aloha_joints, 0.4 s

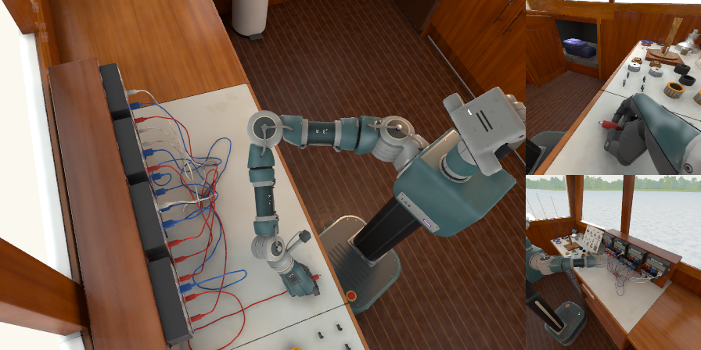R joints 85 48 -113 103 -44 44 138, 390 -37 822, -50 17 -85, 27 96 4, 2, tips 18 34 106, 19 57 108, 7 44 70, -9 40 63, -21 39 56. Torso joints 648. Base. Camera 740 -7 1985, -35 -30 -89, -77 64 8
[1.480, 0.834, -1.979, 1.791, -0.759, 0.771, 2.414, 0.02, 0.018, 0.034, 0.106, 0.019, 0.057, 0.108, 0.007, 0.044, 0.070, -0.009, 0.040, 0.063, -0.021, 0.039, 0.056, 0.648, 0.000, 0.000, 0.000]

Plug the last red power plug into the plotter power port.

[1.603, 0.863, -1.940, 1.818, -0.767, 0.898, 2.405, 0.00, 0.018, 0.038, 0.104, 0.020, 0.052, 0.105, 0.007, 0.044, 0.065, -0.009, 0.040, 0.059, -0.021, 0.039, 0.053, 0.648, 0.000, 0.000, 0.000]
